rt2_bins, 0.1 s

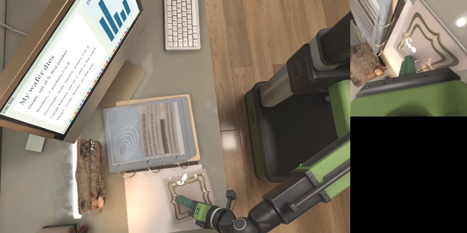R 266 -701 19, -29 -62 -73, 31 66 -68, 0. Camera 152 -705 973, -18 1 -98, 8 100 -1

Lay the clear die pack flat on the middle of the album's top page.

0 128 128 128 128 128 128 254
